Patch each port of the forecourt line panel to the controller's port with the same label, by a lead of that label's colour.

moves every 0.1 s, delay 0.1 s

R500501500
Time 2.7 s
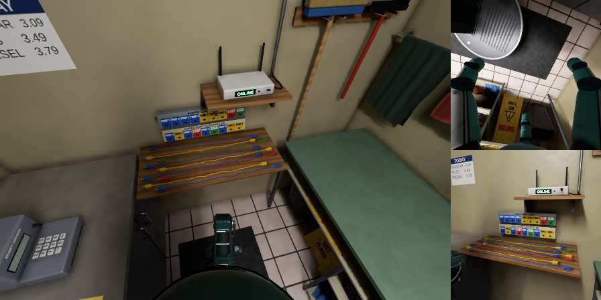C547 R494731305500600500499500600148t500416653i573542653m427542653e495648263

R500501501t500506500i495497500m505497500
R499501502501501500500t500512500i490494500m510494500
R498498507505504501500t500511500i490494500m510494500
R497495513509508502500t500509500i491495500m509495500
R496491517512511502500t500506500i491495500m509495500
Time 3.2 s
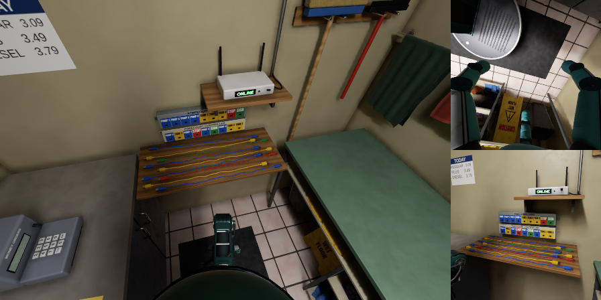C547 R494731306500600503501497600130t500427653i563537653m437537653e495648262

R495489519513512503500t500505500i491495500m509495500
R496487519513513503500t500505500i491495500m509495500
R496485519513513504500t500507500i491495500m509495500
R496483518513513504500t500508500i490494500m510494500
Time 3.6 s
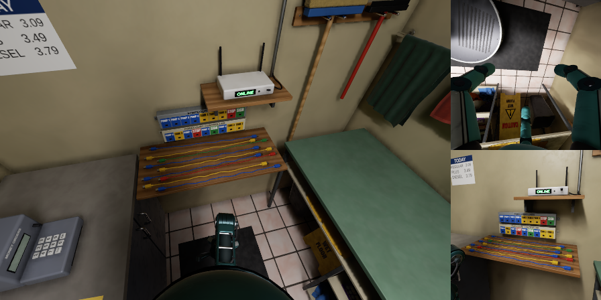C547 R492726314498598520518480596109t500434653i553531653m447531653e495649256

R496481518513513505500t500508500i490494500m510494500
R496479516512513505500t500508500i490494500m510494500
R497477515512513506500t500508500i490494500m510494500
R497475514512514506500t500508500i489494500m511494500
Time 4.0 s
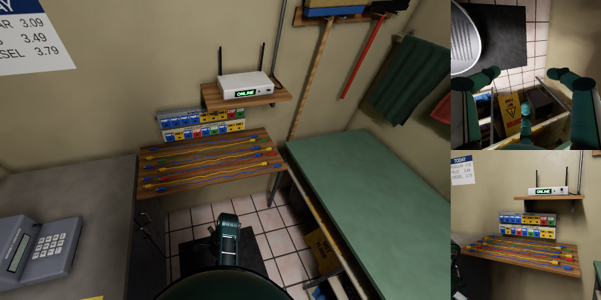C547 R491718322498593538537466586084t500444653i541524653m459524653e495650250

R497472513512514507500t500510500i489494500m511494500
R496471511512513508500t500512500i489493500m511493500
R497470510512512508500t500512500i489493500m511493500
R497468508511512508500t500513499i493496499m507496499
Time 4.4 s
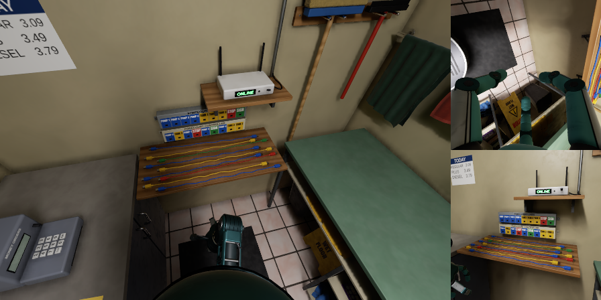C547 R490706328498585553556457571056t500457653i528516653m472516653e495650244

R497466507511512509500t500513499i494497499m506497499
R496465505511512510500t500513500i496498500m504498500
R496463503511512510500t500504499i494496498m506496498
R496462501510511511500t500516493i476486487m524486487
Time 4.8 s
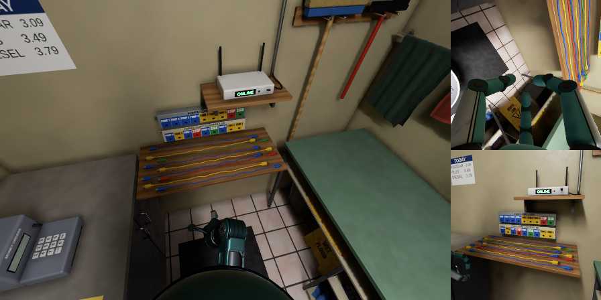C547 R488691331499575566572455552032t500473652i520512652m480512652e495650238

R496462500510510511500t500504500i500500501m500500501
R497470499508508509500t500509497i491495495m509495495
R498482499505505505500t500495503i511506505m489506505
R499492500t500496502
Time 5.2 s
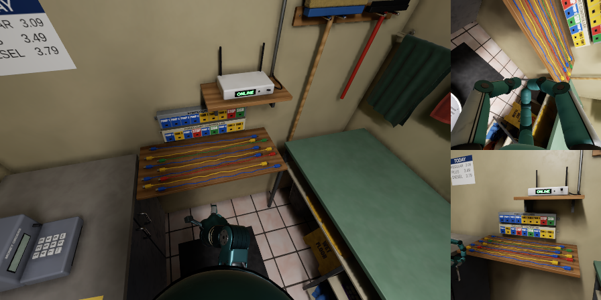C547 R487676332499566575585461535011t500482650i510506649m490506649e494649231

R499498501501500501500t500495503
R500501501
R500502500500500500500
hold
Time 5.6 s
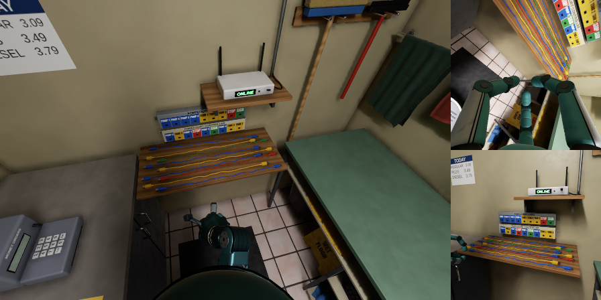C547 R486673332499564577586462533025t500478652i518510652m482510652e493649230

hold
B504500495
B515500483
B529499466
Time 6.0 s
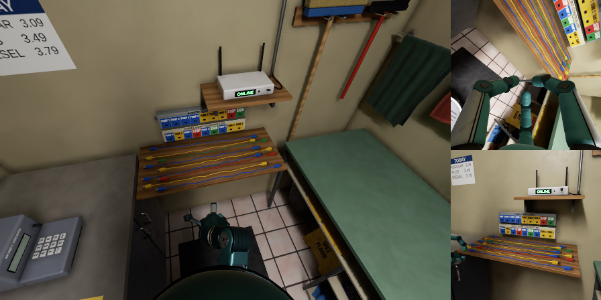C547 R486673332499564577586462533026t500478653i518510652m482510652e493649231

R501503504 B544498450
R502504507 B554497438
B561496431
B564496427
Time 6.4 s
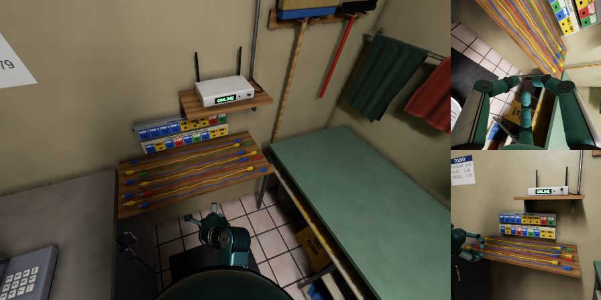C547 R487673332499564577586461533026t500478653i518510652m482510652e494649232

B563496429
B557496435
B548497444
B536498460
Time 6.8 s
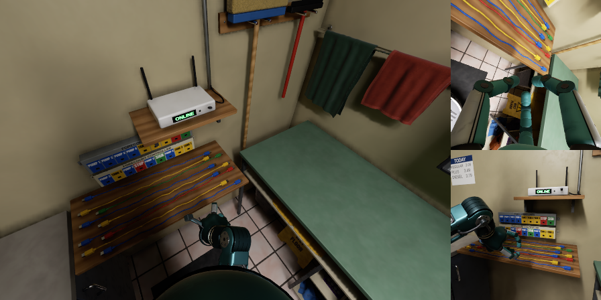C547 R487673331499564576586462533026t500478653i518510652m482510652e494649230

B522499477
R499499496 B509499494
R498499495 B506500510
B511500524
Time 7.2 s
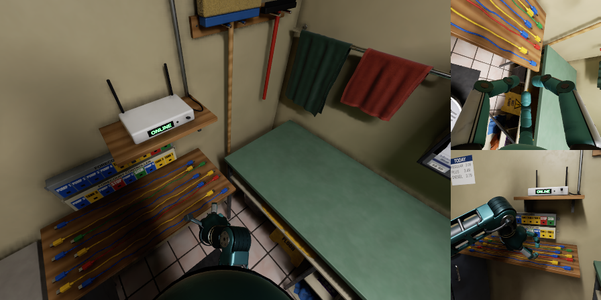C547 R487674331499565576586462534026t500478653i518510652m482510652e493649229

B520500538
B528501551
B535501563
R499503504 B540502572
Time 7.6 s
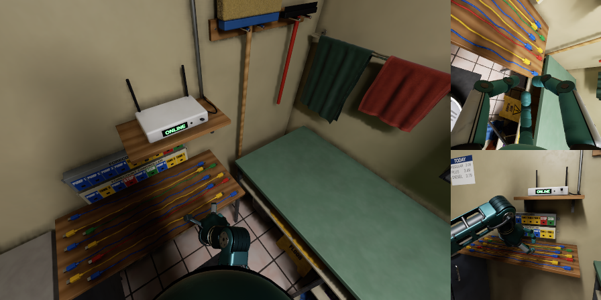C547 R486673332499564577586462533026t500478653i518510652m482510652e493649232

B542503579
B544503583
B544503582
R499501500 B543503580
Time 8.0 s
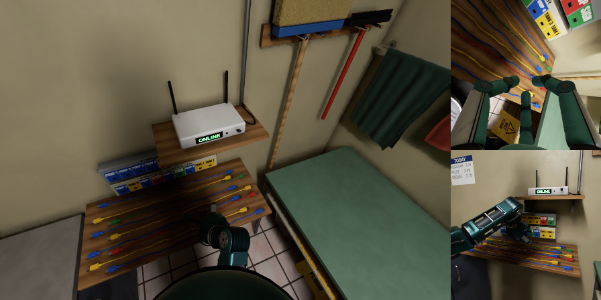C547 R486673332499564577586462533026t500478653i518510652m482510652e493649230

B540503576
B536503567
B531502557
B524502544
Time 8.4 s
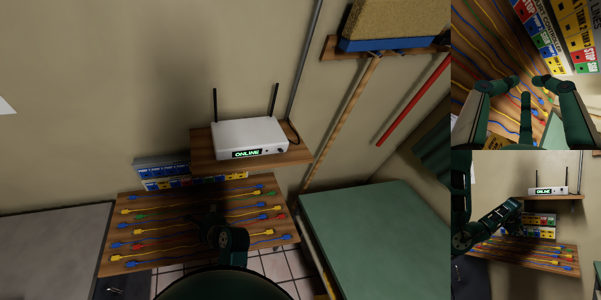C547 R486673331499564576586462533026t500478653i518510652m482510652e493649230

B517501530
R501500498 B509501516
R502501498
hold
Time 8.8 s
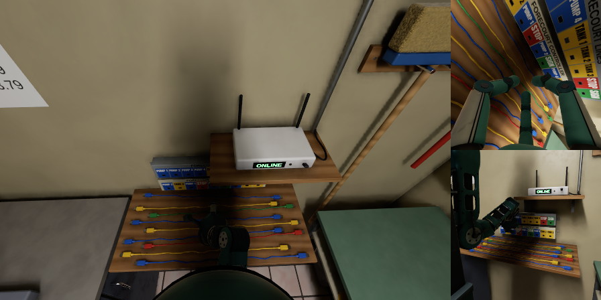C547 R486673331499564576586462533026t500478653i518510652m482510652e494649230

hold
hold
R500501501
hold
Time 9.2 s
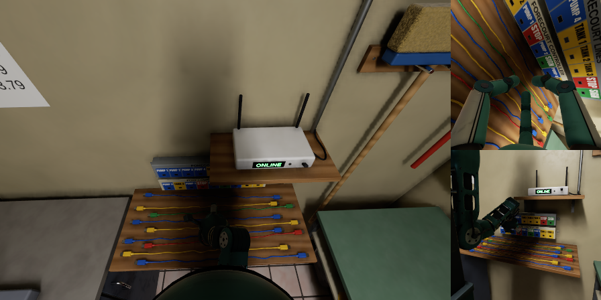C547 R486673332499564577586462533026t500478653i518510652m482510652e493649231

hold
hold
Ri501501500m499501500 B500500500
R501500500500501500500t500498500i502501500m498501500
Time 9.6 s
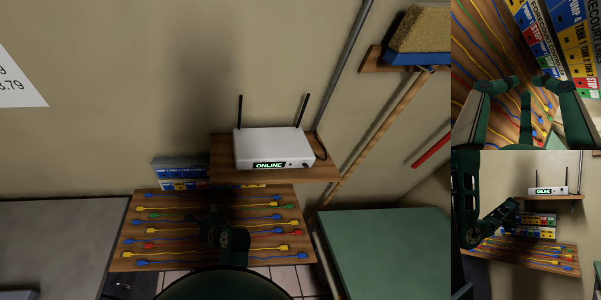C547 R486673331499564577586462533026t500478653i518510652m482510652e493649230

R504500502500503500500i502501500m498501500
R510501504500509500500
R516503506499514499500
R521507507499518499500
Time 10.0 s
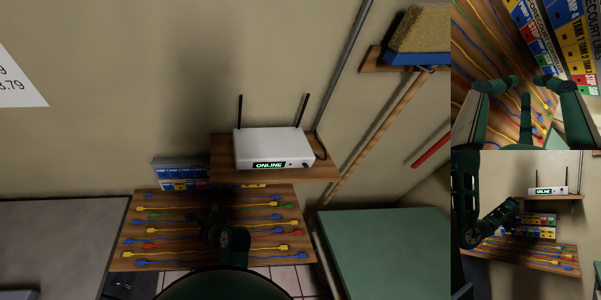C547 R489673332503564577588462528030t500476653i520511652m480511652e493649231

R524510508499519499500
R525512507499519499500
R525513508499520499500
R526513507500520499500
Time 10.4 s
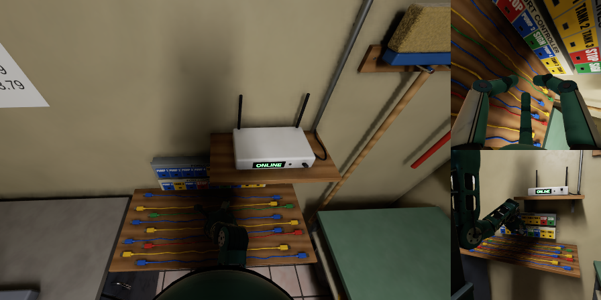C547 R499676335524565572592461506030t500476653i520512652m480512652e494649231

R527514507500519499500
R527514506499519499500
R526513506499520500500
R525512505499520500500
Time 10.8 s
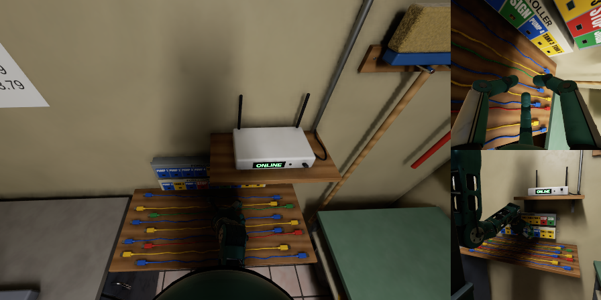C547 R510681338543566562589460481030t500476653i520512652m480512652e494649234

R524511504499519499500
R523510504499519499500
R522510504499520500500
R521510504499520500500
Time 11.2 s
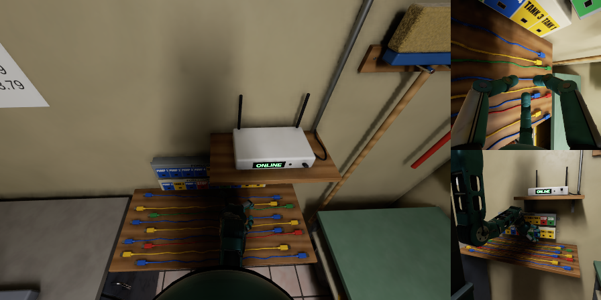C547 R521686339559566547580459457030t500476653i520512652m480512652e495650239

R520509504499519500500
R519508504499519500500
R519508504499519500500
R518509504499519500500
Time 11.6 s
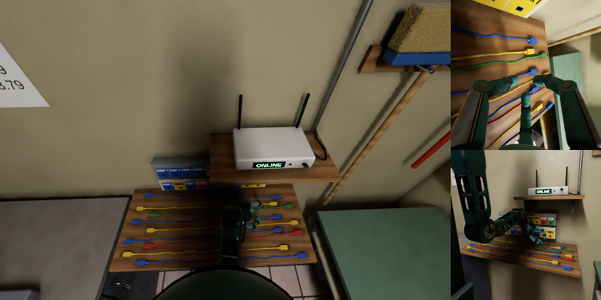C547 R530689340569567528566458437030t500476653i520512652m480512652e496650247

R518510504499519501500
R519512504499519501500
R520513504500517500500
R516511503500512500500
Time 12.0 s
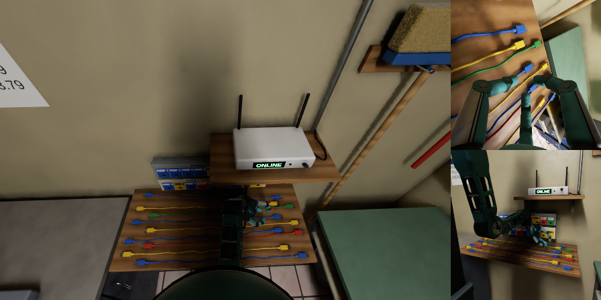C547 R537693341573568507547458423030t500476653i520512652m480512652e497649257

R510508501500507500500
hold
hold
hold
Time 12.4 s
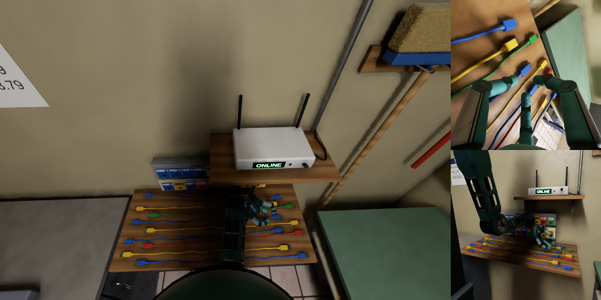C547 R542696341574568498537457417030t500476653i520512652m480512652e498648262

hold
hold
R500503501
hold
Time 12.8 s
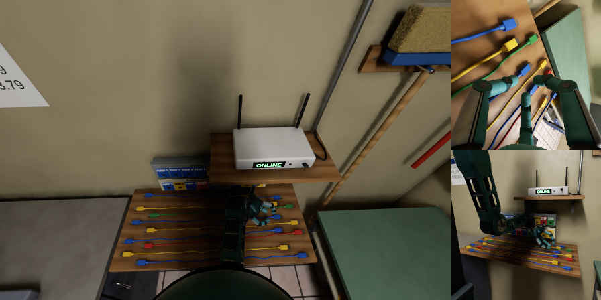C547 R542696341574568498537458417030t500476653i520512652m480512652e498648262

hold
hold
R502502500
R505503501500501501500
R513505503500504501500
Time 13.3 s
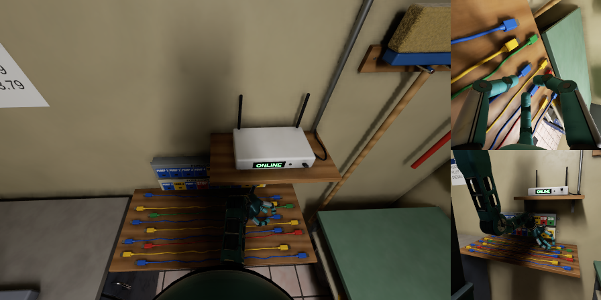C547 R543696341574568498537458417030t500476653i520512652m480512652e498648262

R520508504500506500500
R522510505500506500500
R519512504500505500500
R512512502
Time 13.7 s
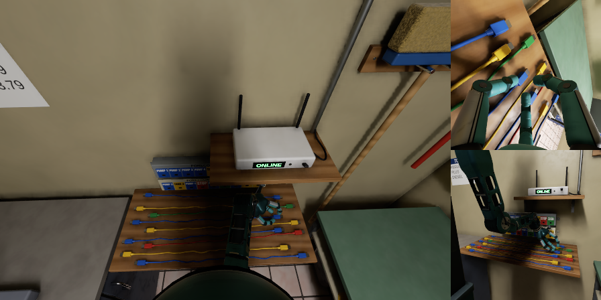C547 R550699343573568492531458415030t500476653i520512652m480512652e500646267

R506511500500501500500
R502508500
R501505500t500503500i498499500m502499500
R500504500t500505500i496498500m504498500
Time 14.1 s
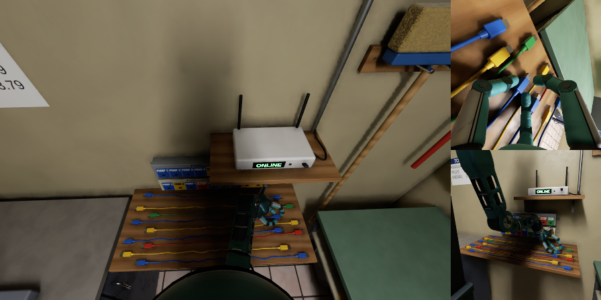C547 R553703343573568491529458414030t500477652i520512652m480512652e501645270

R500505500
Rt500504500i496498500m504498500
R500504499t500504500i496498500m504498500
Rt500501501i496498500m500500501
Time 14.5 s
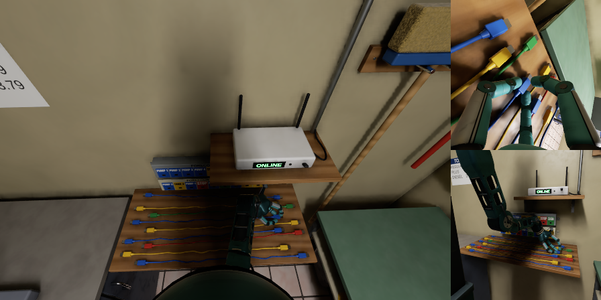C547 R553704343573568491529458414019t500483652i516509652m484509653e501645270

Rt500498501i496498500m499500500
Ri496498500
Ri496498500
Rt500498500i496497500
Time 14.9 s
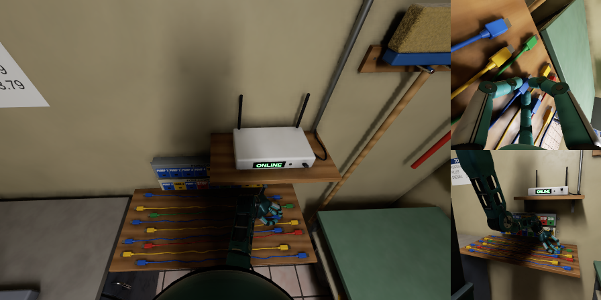C547 R553704343573568492529458414016t500484652i511507653m483510653e501645270

Ri496497500
Ri495497500
Ri495497500
Rt500502499i496498497m506497497
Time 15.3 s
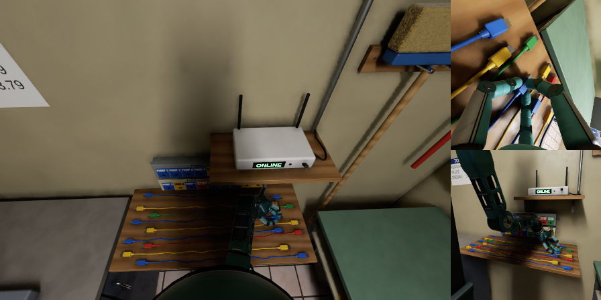C547 R553704343573568492529458414013t500483652i507504653m483510653e501645270

Rt500504498i494497495m508495496
hold
R500502500t500504499
R500500500t500505498i493496496m507496496
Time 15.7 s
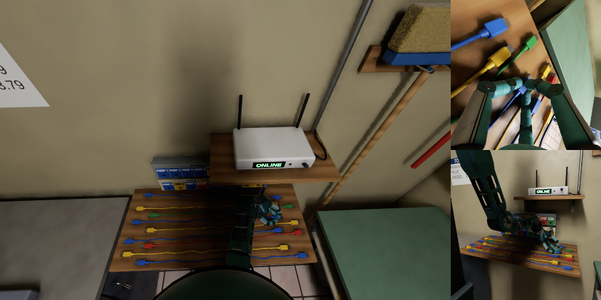C547 R553704343573568491529458414010t500484651i506503651m485509652e501645270

R500496500t500506498i493496496m509495496
R500491500t500507497
R500487500t500506498i498499499m507496497
R500485500i499499500
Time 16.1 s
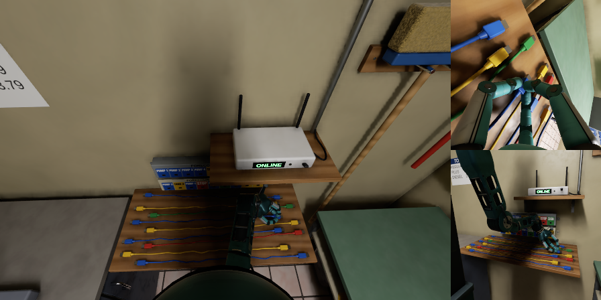C547 R553701343573568491529458414007t500484652i503502650m486508652e501646269

R500487500t500506497i500499500m507495496
R500490501m507495496
R500494501
Rm507494496
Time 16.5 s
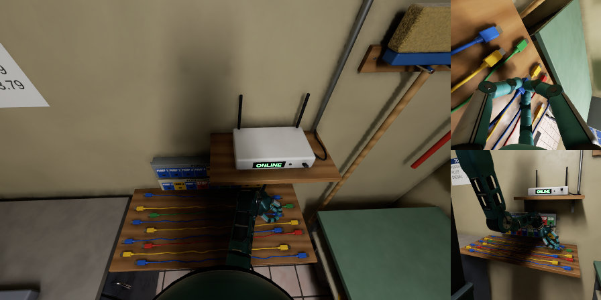C547 R553696343573568491530458414008t500484652i503502650m486508652e501646268

Ri500499500m507494496
Rm507494496
Ri500499500m507494496
Ri500499500m507494496
Rt500510495i496497497m511491493
R500500501500498500500t500513493i493495495m515489491
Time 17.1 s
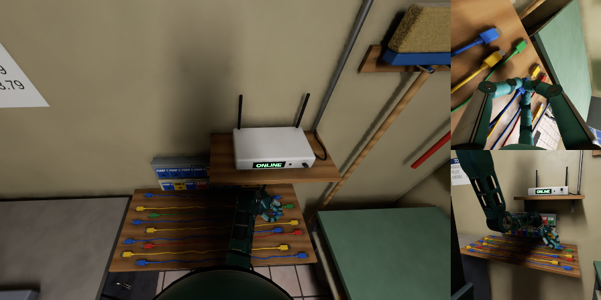C547 R553695343573568491529458414008t500484652i503502650m486508652e501646269

R500497501500494500500i492495495m515489490
R499495502500489499500i493495496m514489491
R498494503500485498500i494496497m514488491
R498495503501483497500m514488491
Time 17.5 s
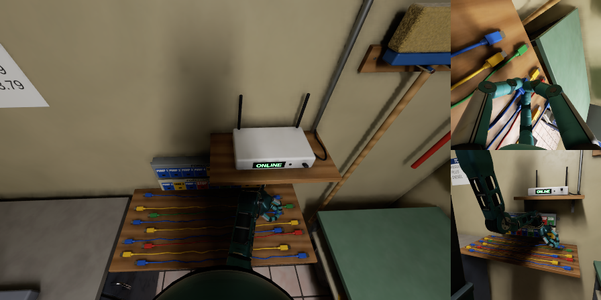C547 R552693344574568499538457418006t500485651i502501650m486508651e501646266

R498497504501482497500i495496496m514488490
R498499505501481497500t500513493i495496496m514488490
R497499507502480498500i495496496m514488490
R495500509502480498500i496496497m514487491
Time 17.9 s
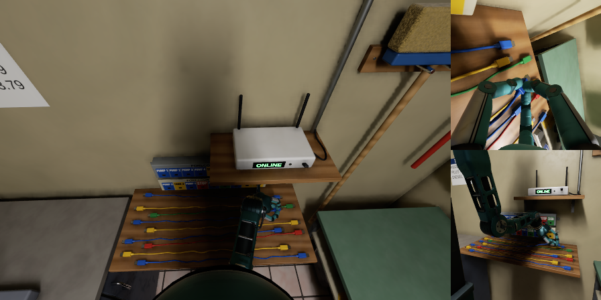C547 R551692346574564519556456430006t500485651i502501650m486508651e500648260

R494500511502481498500i496496497m514487491
R493500512502481498500i496496497m514487490
R492500513503481498500t499513493i496496497m514487490
R489500514503481498500i496496497m514487490
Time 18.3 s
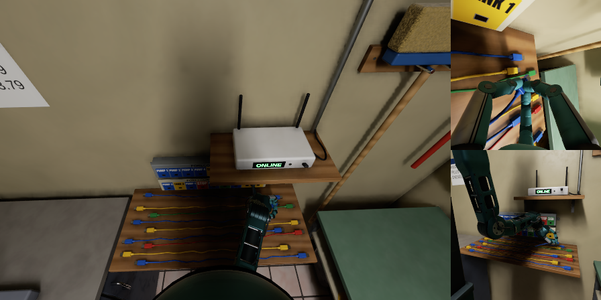C547 R549691351567562541572457446006t500485651i502501650m486508651e500649256

R486500514503481498500t499514493i497496498m514487490
R483501514503481499500t499514493i497497498m514486490
R480501512503481499500t499514493i497497498m514486490
R477500510503481499500t499514493i497497498m514486490
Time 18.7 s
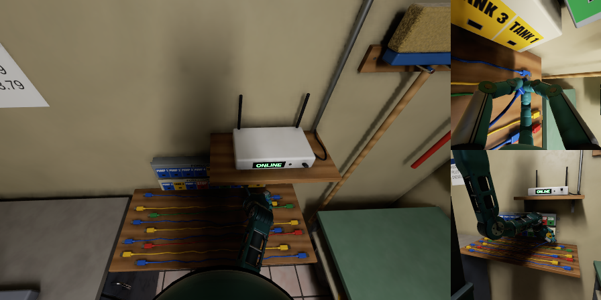C547 R542691358555558560583457465006t500485651i502501650m486508651e500649256

R475500507503480499500i497497498m514486490
R473500504503481499500t499514492i497497498m514486490
R472500501504481500500t499514492i497497498m514486490
R471499498504481500500t499514492i497497498m514486490
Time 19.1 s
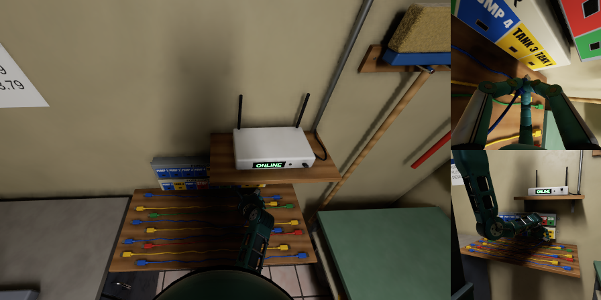C547 R531690361538554575589457487006t500485651i502501650m486508651e500649254

R471499495504481500500t499514492i497497498m514485489
R471500494503481500500t499514492i497497498m514485489
R471501494503481500500t499514492i497497498m514485489
R473501496503482500500t499515492i497497498m514485489
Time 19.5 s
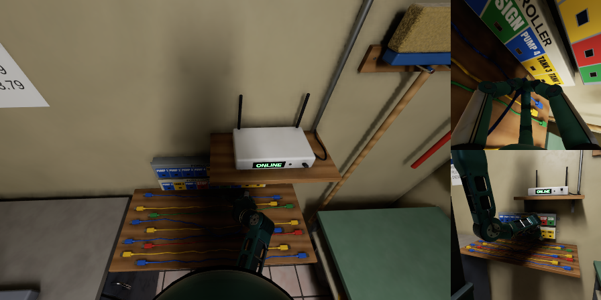C547 R518689359516550585590457509006t500485651i502501650m486508651e499649252

R479502498503485501500t499515492i497497498m514485489
R487503501502490501500t499515492i497497498m514485489
R494502502t499515492i497497498m514485489
R497502502i497497498m514485489
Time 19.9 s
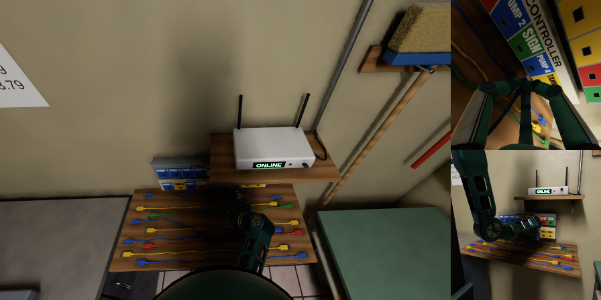C547 R510690359499547588587457524006t500485651i502501650m486508651e499649252

R499501501i497497498m514485489
Ri498497498m514484489
Ri498497498m514484489
Rt499515492i498497499m514484489
Rt499515492i497497499m514484489
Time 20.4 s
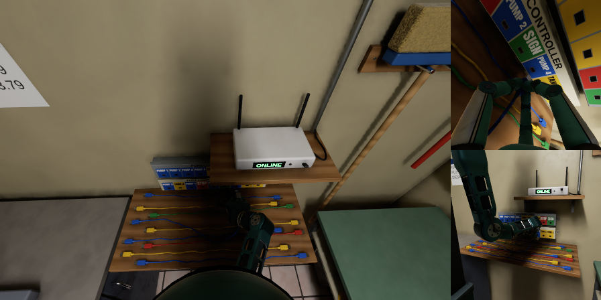C547 R510690359499547588587457524006t500485651i503501650m486508651e499649252

R500501503t499515492i497497499m514484489
R500501507499499499500t499515492i497497498m514484489
R500501512t499515492i498497498m514484489
R500501514499500499500t499515492i498497498m514484489
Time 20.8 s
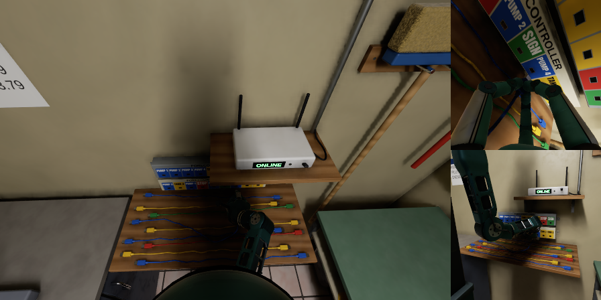C547 R510690361499547588587456524006t500485651i502501650m486508651e500649254

R500502514t499515492i498497498m514484489
R500501511t499515492i497497498m514484489
R500501508t499515492i497497498m514484489
R499501506t499515492i497497498m514484489
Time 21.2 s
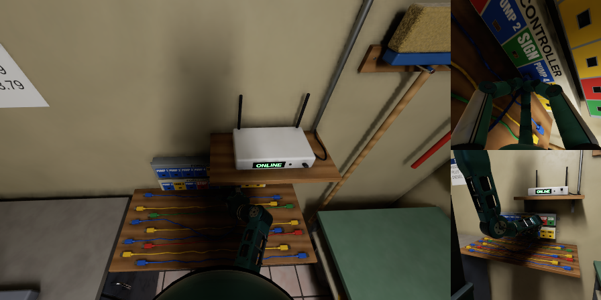C547 R510690366500548588586456525006t500485651i503501650m486508651e501648258

R500501504t499516491i497497498m515483488
Rt499518490i495496497m517482486
Rt499520488i493495495m519481484
Rt499520488i492494495m520480483
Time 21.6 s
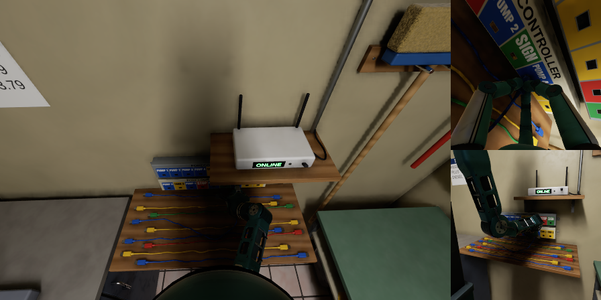C547 R510690367500548588586456525006t500485651i502501650m486508651e502648260

Rt499520488i493494495m520480483
Rt499519489i493495496m520480484
R500502505t499519489i493495496m519481484
R500502507t499519489i494495496m519480484
R500502508t499519489i494495496m520480483
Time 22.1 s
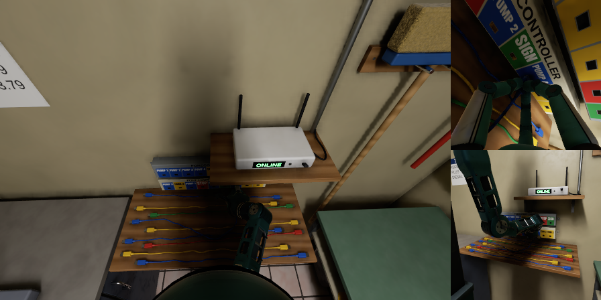C547 R510689368500548588586456525005t500485651i502501650m486508651e502648260

R500502508t499519489i494495496m520480483
R500502510t499519489i495495497m520480484
R500502511t499519489i495495497m519480484
Rt499519489i495495497m519480484
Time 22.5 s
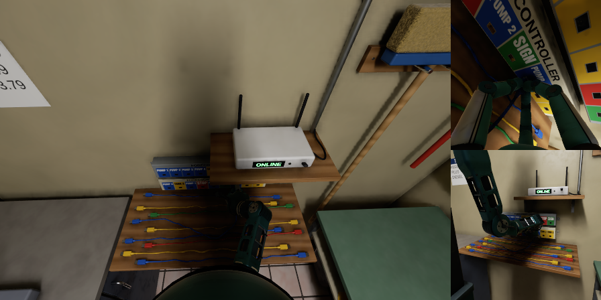C547 R510689370499548588586456525005t500485651i502501650m486508651e502648263

Rt499519489i495495497m519480484
Rt499519489i495495497m519480484
R500502506t499519489i495495497m519480484
Rt499519489i495495497m519480484
